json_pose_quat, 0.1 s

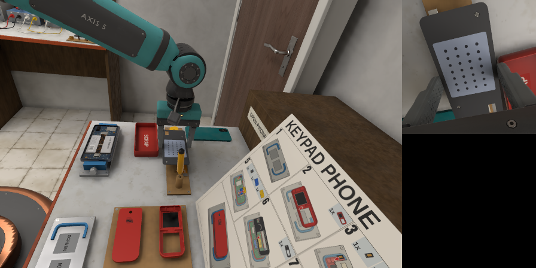R 611 202 55, -1 0 -100, -99 -16 1, 70. Camera 628 -303 450, 8 82 -57, 99 1 15
{"arm": {"position": [0.611, 0.202, 0.055], "rotation": [0.002, 0.760, -0.649, -0.003], "gripper": 0.070}}

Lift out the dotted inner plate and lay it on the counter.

{"arm": {"position": [0.688, 0.203, 0.045], "rotation": [0.000, 0.761, -0.649, 0.001], "gripper": 0.067}}
